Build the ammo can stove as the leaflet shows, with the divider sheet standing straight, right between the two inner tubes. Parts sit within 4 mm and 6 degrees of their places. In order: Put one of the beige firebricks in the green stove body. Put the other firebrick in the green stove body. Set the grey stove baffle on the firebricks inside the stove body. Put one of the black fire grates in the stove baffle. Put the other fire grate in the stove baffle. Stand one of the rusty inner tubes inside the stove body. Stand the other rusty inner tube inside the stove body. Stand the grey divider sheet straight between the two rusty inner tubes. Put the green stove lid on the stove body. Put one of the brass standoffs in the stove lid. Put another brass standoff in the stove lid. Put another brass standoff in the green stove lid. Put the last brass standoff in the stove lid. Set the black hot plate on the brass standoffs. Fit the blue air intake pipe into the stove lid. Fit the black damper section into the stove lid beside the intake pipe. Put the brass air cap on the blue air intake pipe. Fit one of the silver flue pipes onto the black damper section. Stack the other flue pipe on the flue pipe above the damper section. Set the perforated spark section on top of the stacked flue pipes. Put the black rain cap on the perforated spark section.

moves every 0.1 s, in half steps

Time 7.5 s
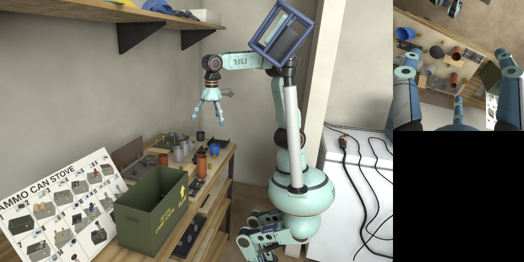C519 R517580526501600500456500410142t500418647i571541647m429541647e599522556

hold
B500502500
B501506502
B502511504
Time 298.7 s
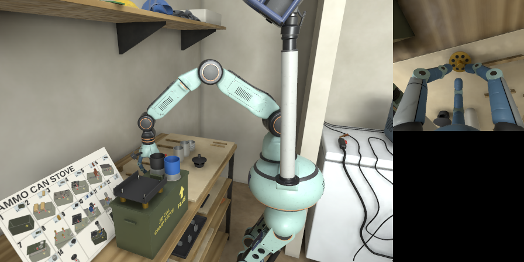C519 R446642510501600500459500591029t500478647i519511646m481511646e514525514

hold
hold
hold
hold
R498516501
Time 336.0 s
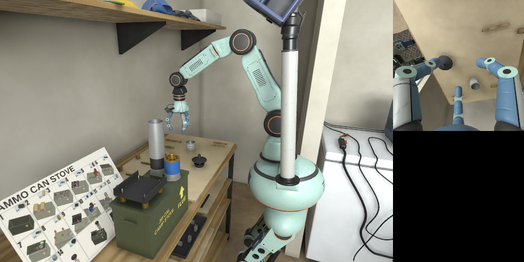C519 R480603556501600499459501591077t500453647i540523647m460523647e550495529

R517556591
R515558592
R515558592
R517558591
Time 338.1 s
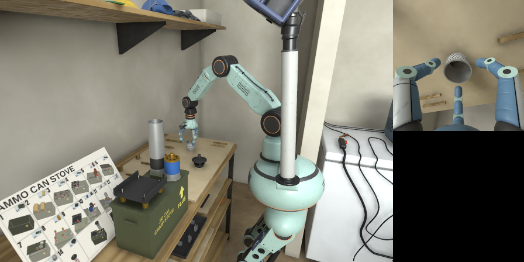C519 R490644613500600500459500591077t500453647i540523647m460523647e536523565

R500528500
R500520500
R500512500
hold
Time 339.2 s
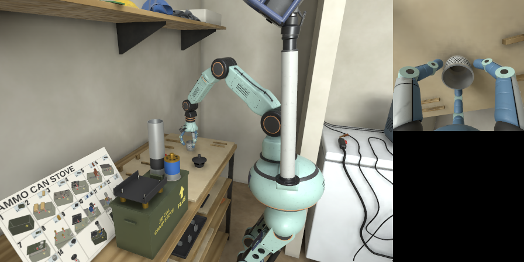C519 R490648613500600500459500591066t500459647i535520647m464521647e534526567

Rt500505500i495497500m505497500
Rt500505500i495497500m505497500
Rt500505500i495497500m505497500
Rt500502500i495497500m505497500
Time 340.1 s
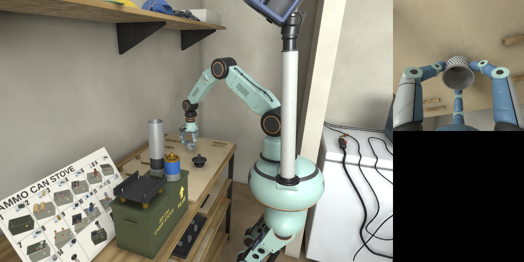C519 R490648613500600500459500591052t500466646i528517646m469518647e534526567

hold
hold
R503478497
R503456491
R503442468
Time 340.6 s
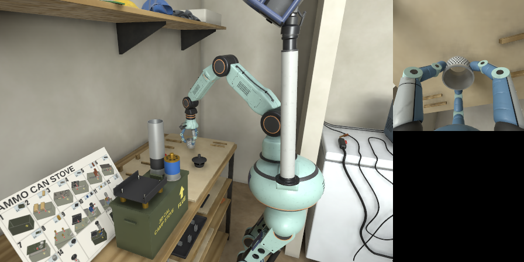C519 R491642611500600500459500591052t500466646i528517646m469518647e536523565

R499434442
R494430425
R489432416
R488434412
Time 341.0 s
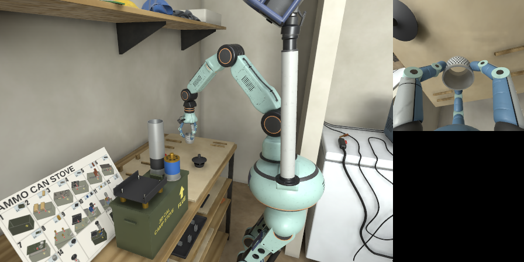C519 R489627595500600501459499591052t500466646i528517646m469518647e540510553

R486436410
R486436410
R486438410
R485436408
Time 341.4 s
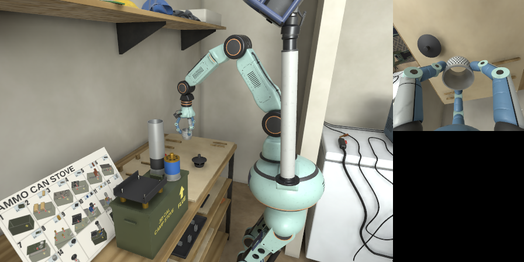C519 R486613575500600501459499591052t500466646i528517646m469518647e546500540

R485436408
R486438410
R483438409
R484440411
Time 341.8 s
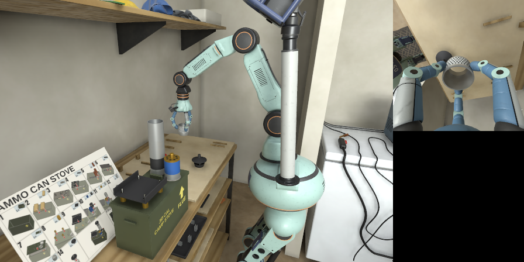C519 R483599555500600501459499591052t500466646i528517646m469518647e553494529

R484438411
R486436410
R486438410
R484440411
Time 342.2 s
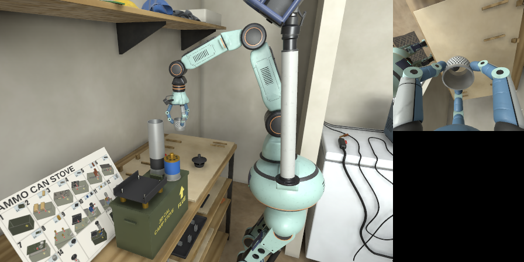C519 R479586535500600501459499591052t500466646i528517646m469518647e559491522

R484440411
R484438411
R486438412
R486438410
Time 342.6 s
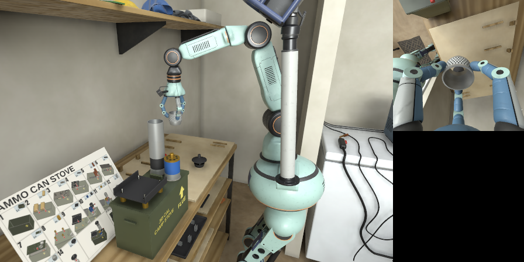C519 R476572516500600501459499591052t500466646i528517646m469518647e561490517

R486438410
R484438411
R483438409
R486440410
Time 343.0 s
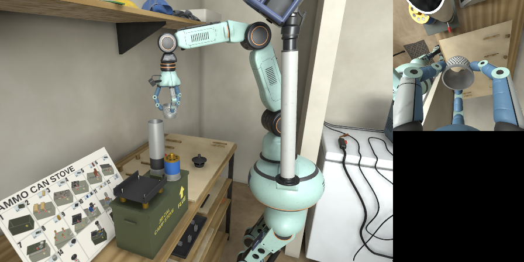C519 R473558496500600501459499591052t500466646i528517646m469518647e558490513

R485442408
R480446406
R478456406499500498500
R473474410m520488492
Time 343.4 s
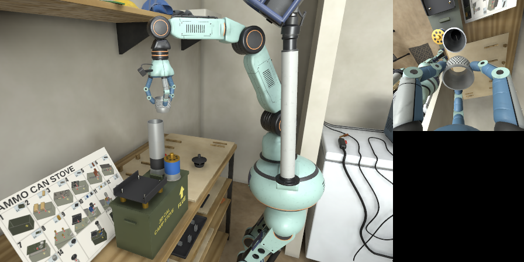C519 R468547475501600501459499591052t500466646i528517646m469518647e550494505

R469494419
R474514447
R480526477
R490520495
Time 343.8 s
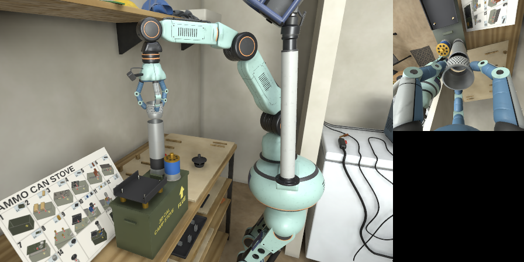C519 R463551465502600501459499591052t500466646i528517646m469518647e542500498

hold
hold
hold
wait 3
R501502502
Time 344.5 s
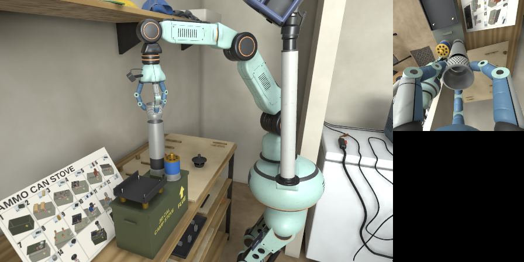C519 R463551466501600501459500591052t500466646i528517646m469518647e542500498

R501506502
R501508502500498500500
R501508502
R501510502
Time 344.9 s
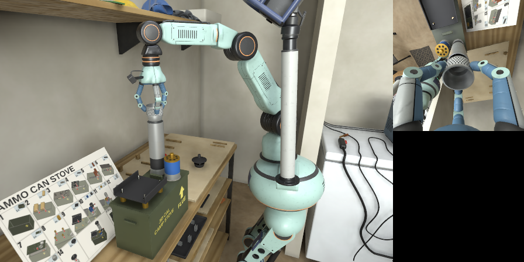C519 R463553466501600501458500591052t500466646i528517646m469518647e542500499

R500510500
R500508500
R500510500
R500510500
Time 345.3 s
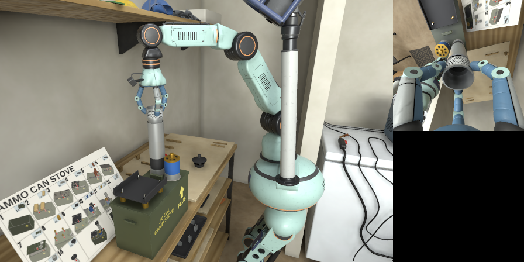C519 R463555466501600501458500591052t500466646i528517646m469518647e543500499

R500510500
R500510500
R500510500
R500510500
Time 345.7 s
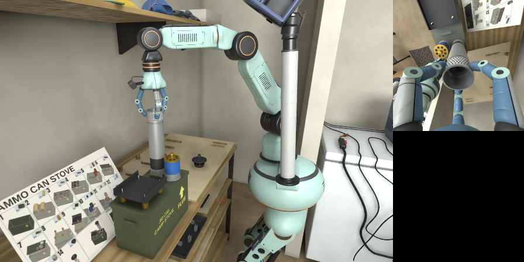C519 R463557466501600501458500591052t500466646i528517646m469518647e543499499

R500510500
R500506500
R500500500
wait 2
R500500500
Rt500515496i482489493m519487492
hold
Rt500508498i490494497m511492496
Rt500501500i499500500m501500500
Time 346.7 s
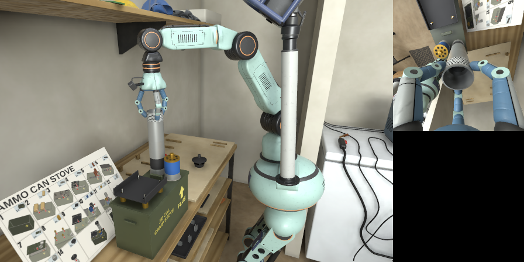C519 R463558466501600501458500591055t500464647i530517647m468518647e543499499

Rt500498500i502501500m499501500
Rt500497500i503502500m497502500
Rt500494500i507504500m495503500
Rt500494500m494503500
Rt500496500m497502500
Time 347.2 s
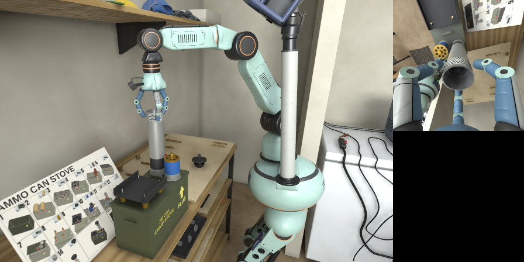C519 R463558466501600501458500591067t500458647i536520647m464521647e543499499

hold
R500496500
R500486500
R500476500
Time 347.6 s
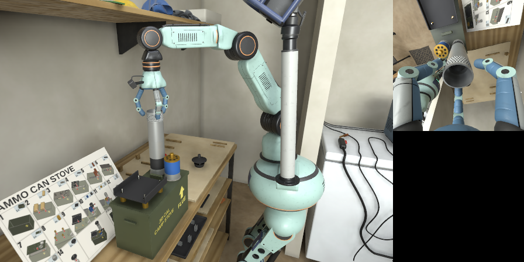C519 R463556466501600501458500591069t500458647i537521647m463521647e543499499

R500466500
R500464500
R500468500
R500478500
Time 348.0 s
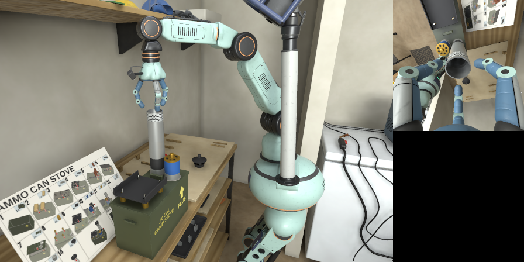C519 R463549466501600501458500591069t500458647i537521647m463521647e542500498

hold
hold
hold
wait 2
R511484507t500511500i491495500m509495500
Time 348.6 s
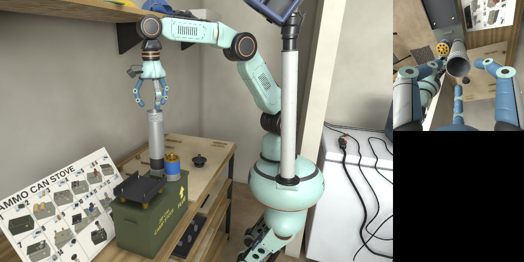C519 R463548466501600501458500591069t500458647i537521647m463521647e542500498

R522472518t500512500i490494500m510494500
R536488543t500512500i489494500m510494500
R541520567t500512500i489494500m510494500
R541546580t500504499i496498499m504497499
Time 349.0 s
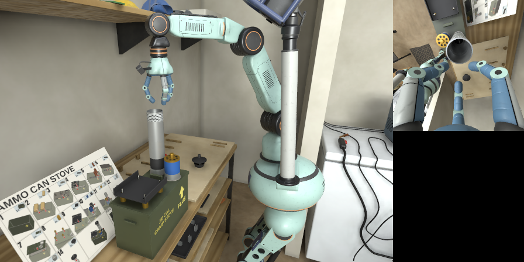C519 R470547475501600501458500591042t500472647i525514647m474515647e551494504

R538562578t500513495i484491493m516490493
R533572576t500502499i497498499m503498499
R530574572t500512496i486492494m514492494
R531578574t500497503i504502504m497502504
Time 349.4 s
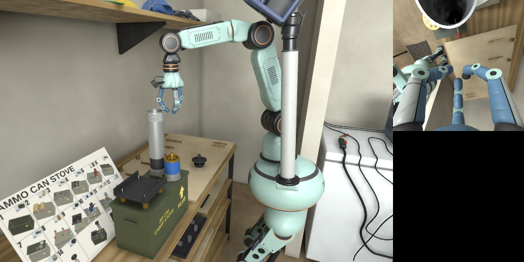C519 R478562492501600501458500591021t500481644i516509644m484509644e561489512

R530576572t500505498i493496497m508496497
R528578573500502500500t500494503i507504504m494504504
R528578571
R528576571
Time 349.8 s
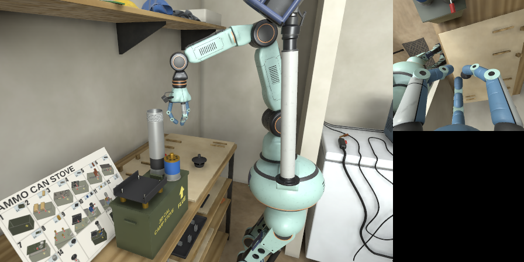C519 R484579508501600500459501591023t500479646i517510645m484509645e566488516

R530576572502500501500
R530578572
R528576571
R528576571
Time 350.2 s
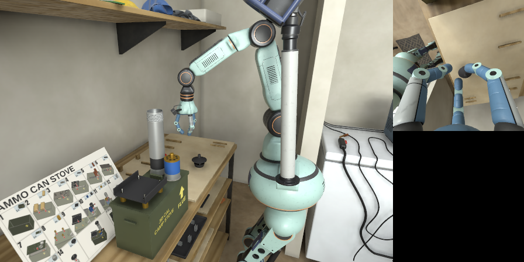C519 R491596524501600500459500591028t500477647i519511647m481511647e565488519

R528578573
R531580574
R528578573
R528576571
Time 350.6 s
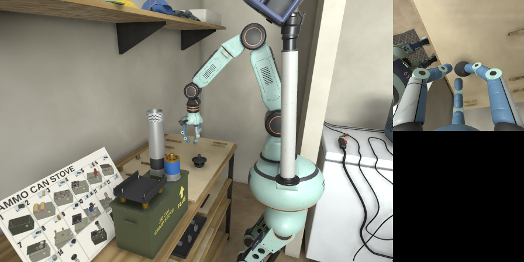C519 R497614540501600500459500591029t500477647i520511647m481511647e558491524

R530576570
R529574569
R525564561
R518550547
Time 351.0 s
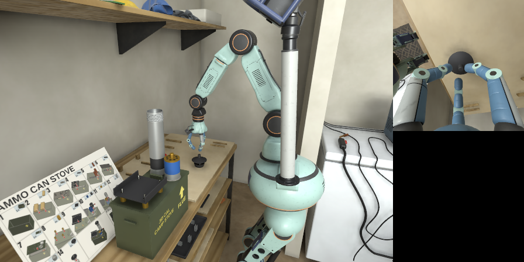C519 R504630555501600500459500591029t500477647i520511647m481511647e550496532

R513534529
R507516515
R501504504
R500500500
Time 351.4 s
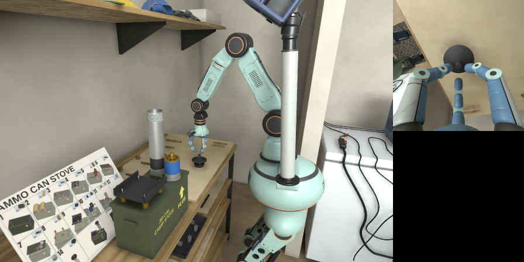C519 R505634559500600501459500591029t500477647i520511647m481511647e547498536

hold
hold
R498518499
R495534497
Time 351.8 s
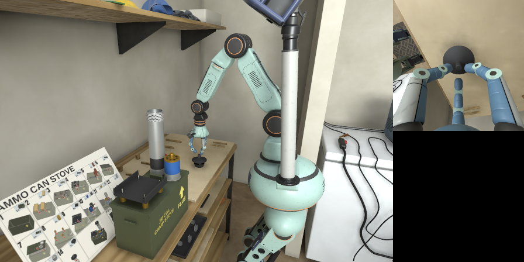C519 R505637558501600501459500591029t500477647i520511647m481511647e546499536

R496538499
R498532501
R500518500
hold
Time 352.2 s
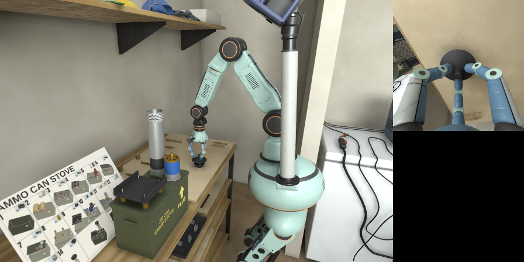C519 R505642558501600501459500591029t500477647i520511647m481511647e541503538

hold
hold
Rt500505500i496498500m504497500
hold
Rt500505500i495497500m505497500
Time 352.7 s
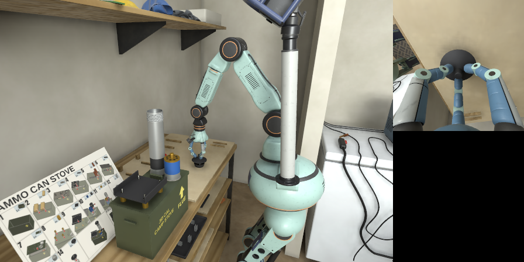C519 R505642558501600501459500591023t500481647i517510647m483509647e541503538

Rt500505500i495497500m505497500
Rt500505500i495497500m505498500
Rt500505500i495497500m505497500
Rt500500499i495497500m501500500
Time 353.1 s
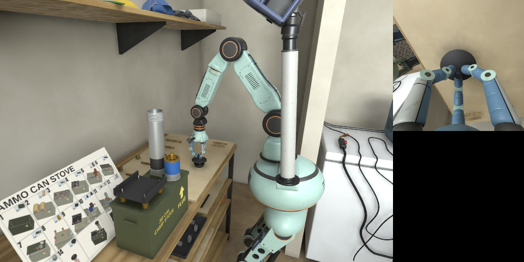C519 R505642558501600501459500591013t500485647i513507647m487507647e541503538

Rt500505497i493496496m508496496
Rt500511494i486492491m515492491
Rm515492491
hold
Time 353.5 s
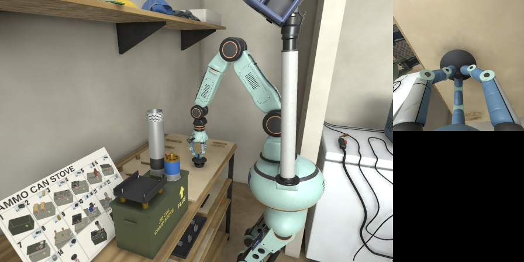C519 R505642558501600501459500591010t500486646i511506647m489507647e541503538

Ri488493492m513492492
hold
hold
R504480499
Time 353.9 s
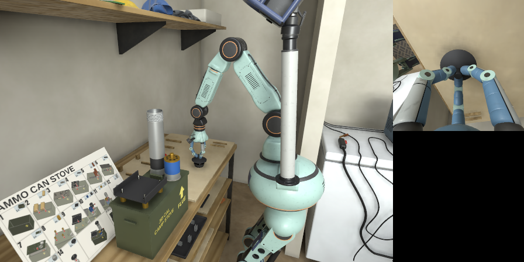C519 R505642558501600501459500591011t500486646i511506646m489506647e541503538

R505456494
R501434477
R494420458t500511495i487492492m514491491
R488412445t500513494i485491491m516490490
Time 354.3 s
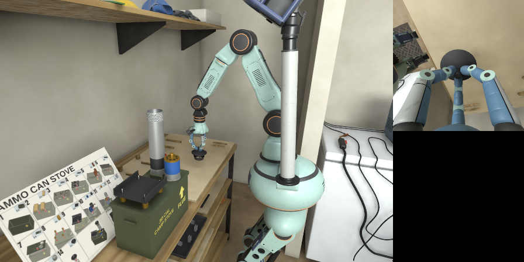C519 R504627552500600501459499591010t500486646i511506646m489506647e551496532

R482412441t500514493i483490489m517489488
R477412438t500515493m518488488
R475412437
R474412435
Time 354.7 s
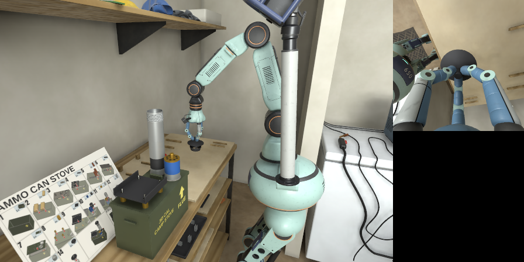C519 R499607538500600501459499591010t500487646i511506646m489506646e563489523

R474414435
R473414437498500501500
R472412435
R474416435
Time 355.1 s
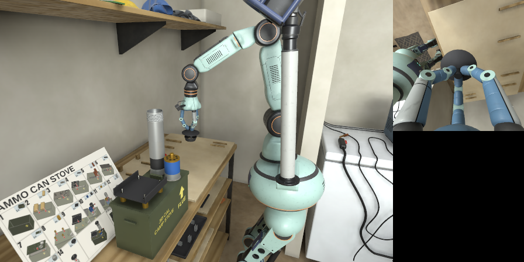C519 R493588524500600501459499591010t500487646i511506646m489506646e571487518

R474414435
R473416437
R473416437
R475416437
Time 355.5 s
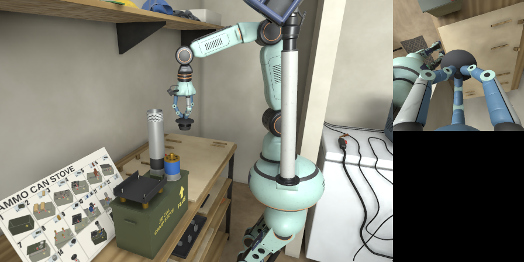C519 R487569510500600501459499591010t500487646i511506646m489506646e572486517

R475416437
R472414435
R472414435
R474414435
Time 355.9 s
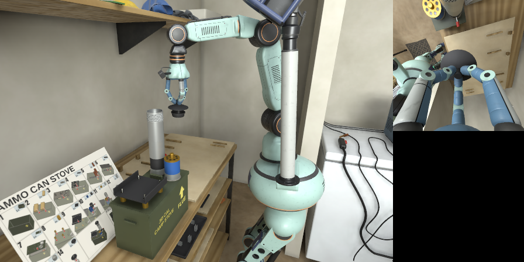C519 R482550496500600501459499591010t500487646i511506646m489506646e568487514

R475416437
R472418435
R467422433
R462430428
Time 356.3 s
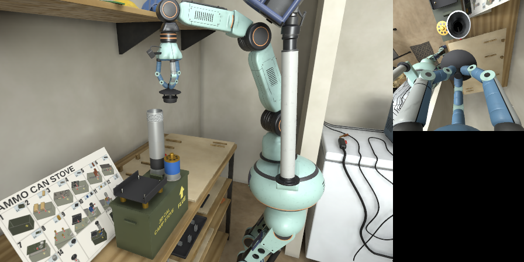C519 R475532481500600501459499591010t500487646i511506646m489506646e557491508

R457446425
R450484430
R448524445
R461540468
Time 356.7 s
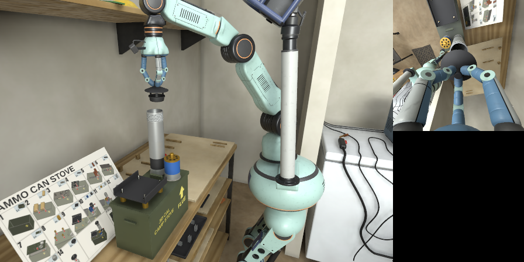C519 R465531467501600501459499591010t500487646i511506646m489506646e540502497

R477536486
R493520498
R498506501
hold
hold
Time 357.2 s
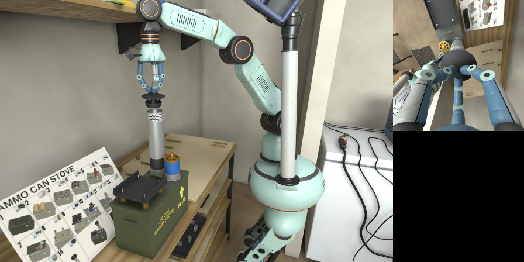C519 R463535467500600501459499591010t500487646i511506646m489506646e538503496

Rt500515492m517487488
hold
hold
R499504498499500498500
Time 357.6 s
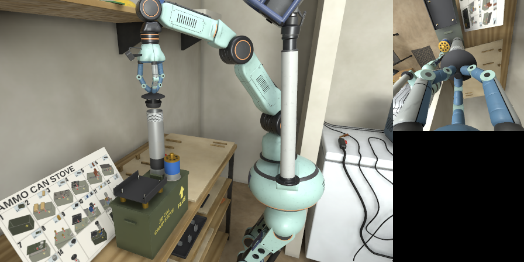C519 R463535466501600501459499591010t500487646i511506646m489506646e538503496

R500508494497500497500
R500508494497500497500
R501506496
R499504498499500498500
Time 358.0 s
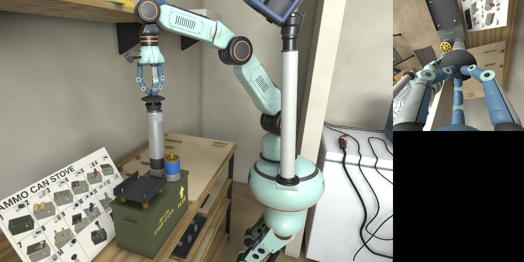C519 R463537465503600500459502591010t500487646i511506646m489506646e537504496

hold
hold
hold
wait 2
R501504502
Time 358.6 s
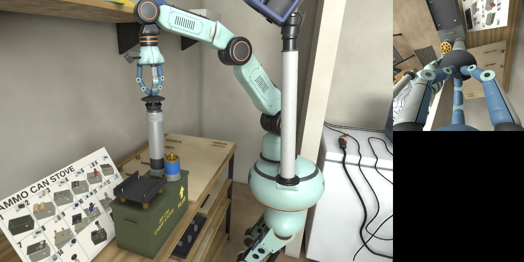C519 R463537465503600499459502591010t500487646i511506646m489506646e537504496

R501508504
R501510502
R500508500
R500508500
